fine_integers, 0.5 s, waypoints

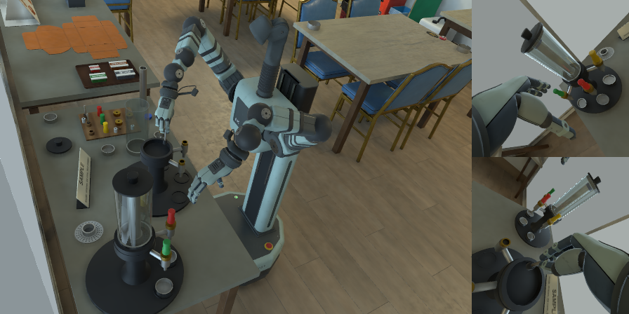R 473 22 1061, 2 2 -100, 63 77 3, 0, tips 13 32 105, 21 43 105, 5 46 105, -8 35 51. L 501 400 1139, 0 -1 -100, -100 -6 0, 81, tips 13 10 103, 18 -89 104, 3 -89 105, -11 -90 102. Base. Camera 892 1029 1939, -45 -60 -66, -87 47 16
47325,2166,106061,10540,29464,464,0,1312,3247,10486,2055,4276,10543,523,4582,10526,-833,3499,5116,50138,40040,113943,22781,-21548,44,8060,1262,1029,10332,1775,-8900,10427,335,-8949,10526,-1056,-9013,10209,0,0,0

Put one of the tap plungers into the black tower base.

42860,9312,103586,8070,30322,664,0,1277,3747,10342,2024,4187,10512,495,4152,10306,-831,3502,5107,50137,40042,113943,22790,-21558,48,8060,1261,1028,10332,1776,-8900,10427,335,-8949,10526,-1057,-9013,10209,6,2,-1
